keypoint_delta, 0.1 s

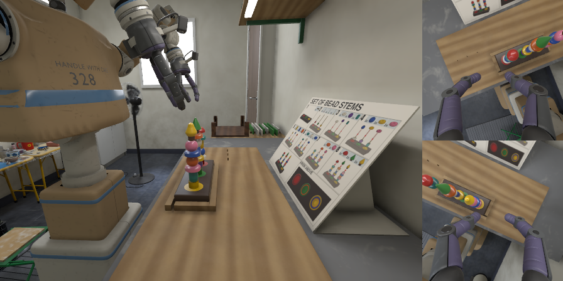R -70 21 408, 37 92 13, 32 1 -95, 45, tips 0 -31 146, 0 30 147. L -70 28 744, 36 92 -16, -40 0 -91, 44, tips 0 31 146, 0 -30 147. Base. Camera 300, -1 25 97, 100 2 0

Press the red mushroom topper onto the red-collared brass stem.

R497505480502501501500501491t500499501i500500500 L500500500502500504498500496t500500500i500499500 B500500500
